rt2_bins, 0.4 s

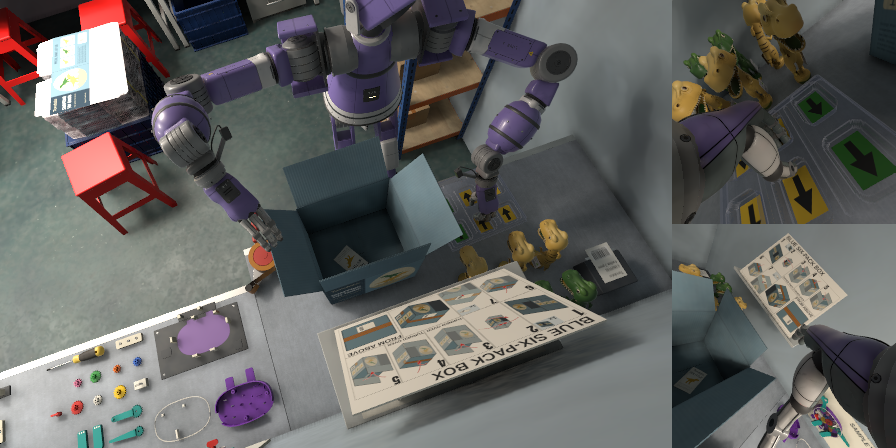R 469 -372 1315, 17 0 -99, 81 57 14, 96, tips 15 -36 106, 21 130 107, 4 130 109, -13 131 104. L 413 275 877, -13 -2 -99, -98 -13 13, 30, tips 15 -23 124, 21 -68 125, 4 -68 125, -13 -67 122. Base. Camera 808 -194 2097, -35 0 -94, 20 98 -8

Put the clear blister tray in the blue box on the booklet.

0 128 128 128 128 128 128 0 128 128 128 128 128 128 128 128 128 128 128 128 122 127 210 128 128 128 215 128 128 128 128 128 128 128 128 128 128 128 128 128 128 128
